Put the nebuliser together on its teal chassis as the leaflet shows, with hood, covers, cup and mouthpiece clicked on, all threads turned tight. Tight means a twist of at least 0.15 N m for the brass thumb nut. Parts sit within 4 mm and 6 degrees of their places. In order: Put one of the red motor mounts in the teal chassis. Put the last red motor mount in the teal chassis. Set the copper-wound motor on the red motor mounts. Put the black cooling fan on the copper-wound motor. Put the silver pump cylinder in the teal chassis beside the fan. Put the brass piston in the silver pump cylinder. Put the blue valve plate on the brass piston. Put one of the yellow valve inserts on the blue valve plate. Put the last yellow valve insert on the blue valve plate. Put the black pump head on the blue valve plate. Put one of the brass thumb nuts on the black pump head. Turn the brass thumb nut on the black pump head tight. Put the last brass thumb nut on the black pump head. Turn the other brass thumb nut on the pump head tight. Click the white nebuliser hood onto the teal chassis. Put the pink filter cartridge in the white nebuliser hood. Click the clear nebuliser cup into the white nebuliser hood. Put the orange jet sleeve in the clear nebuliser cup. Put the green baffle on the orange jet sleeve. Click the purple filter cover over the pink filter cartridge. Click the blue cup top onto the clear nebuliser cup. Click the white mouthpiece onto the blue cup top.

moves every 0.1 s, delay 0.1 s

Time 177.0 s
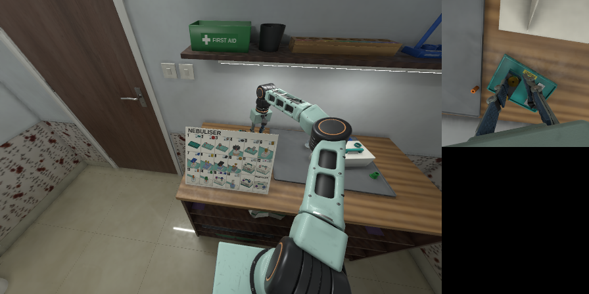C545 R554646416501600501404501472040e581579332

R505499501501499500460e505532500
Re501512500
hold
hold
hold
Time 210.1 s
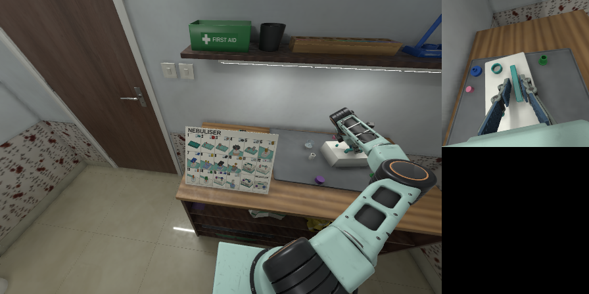C545 R682643386569572501501500400014e614583300

hold
hold
hold
hold
R499489500500499500500
R496478502500497500500
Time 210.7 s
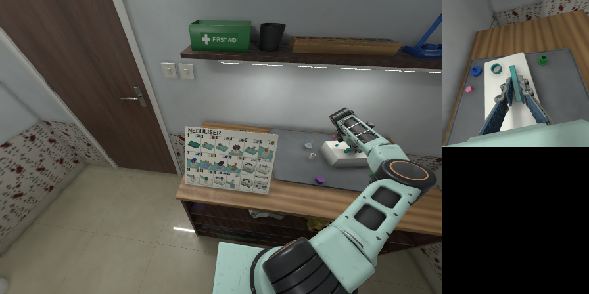C545 R682643386569572501501500400013e614583300

R487472504500492500500
R478473507500487499500e508483483
R472477510500484500500e509488479
R470483511500483500500
R469487512500482500500
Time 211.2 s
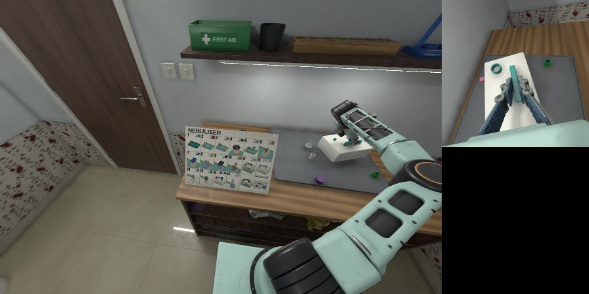C545 R673630389568572513519500402013e617576293

R468489512500482501500
R468490511500482501500e505494484
R468491511501482500500e505497485
R469492511501482500500e504497488
R468493512500482500500e504499488
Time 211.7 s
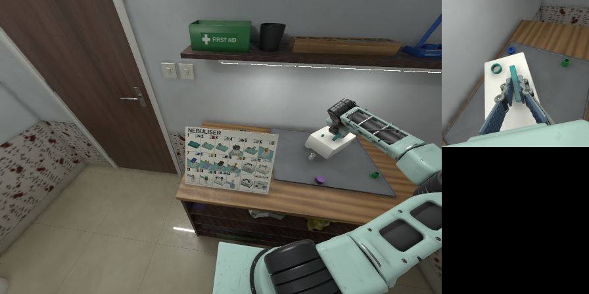C545 R656624396560572536552500414013e620571283

R467494512500482501500
R468495511500482501500
R468494511500481500500
R468494511500481500500e503504492
R468495511501482500500
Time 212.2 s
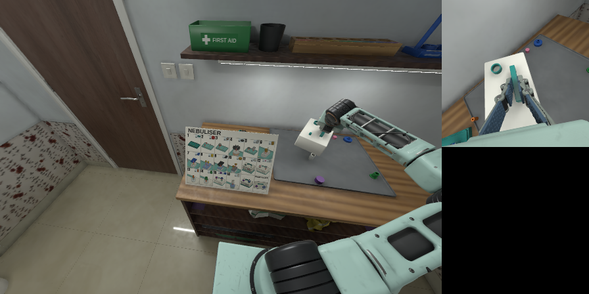C545 R636621403542572555580499441013e621571277

R468496511501482500500
R468495511500482500500
R468495511500482501500e501507502
R468496511500482501500
R469497510501482500500
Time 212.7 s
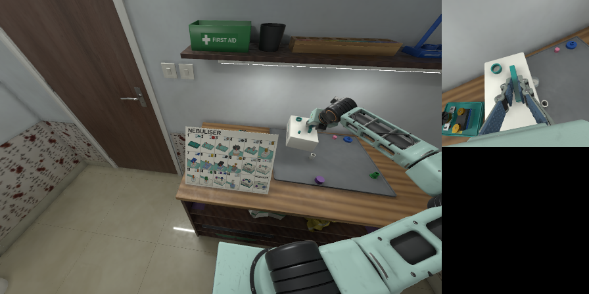C545 R619619410520572566596500472013e622573278

R468496511501482500500
R467497511500481500500e499511510
R468498511500482500500e499514511
R469498510501482500500e498512512
R469497510501482500500e497512513
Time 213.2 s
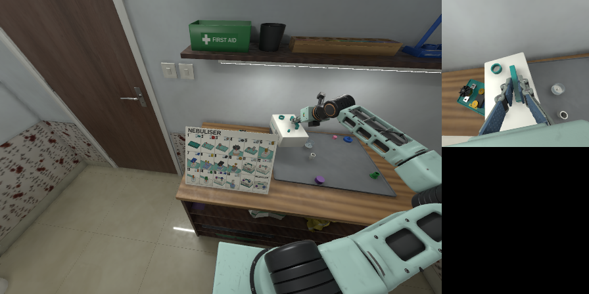C545 R601618416496572569600499507013e621578283

R468498510500482500500e495514518
R469499510500483500500
R469499511501482500500
R469499510501482500500
R468499510501483500500
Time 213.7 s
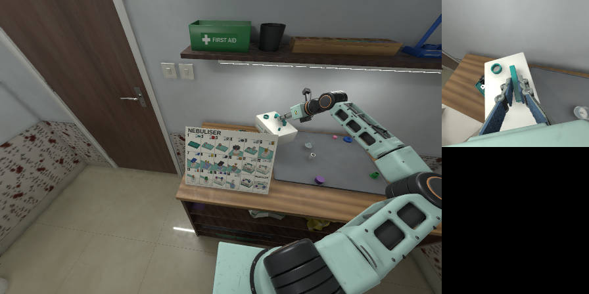C545 R584618422472572563591500541013e617584294

R468499510500482500500e485511528
R469500510500482500500
R469500510500483500500
R469500510501483500500
R468501510501483500500
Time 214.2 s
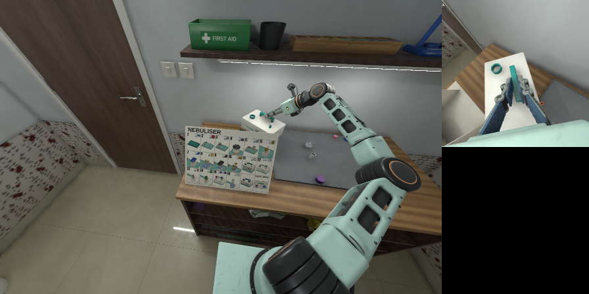C545 R566616428452572549571500570013e607587310

R470503510500483500500
R476504508500487500500
R484506505501492500500
R493504502501496500500
R499501500500499500500
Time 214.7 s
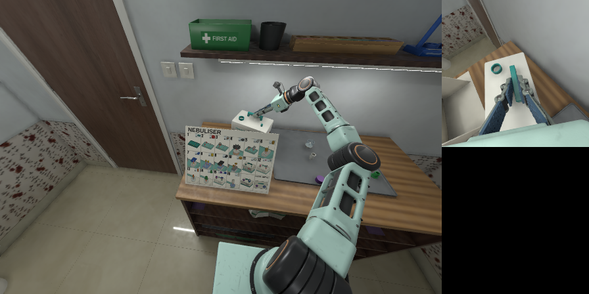C545 R553618432441572537552500585013e598587320

hold
hold
R500505500499499500500
R501510500
R501512500e501509500
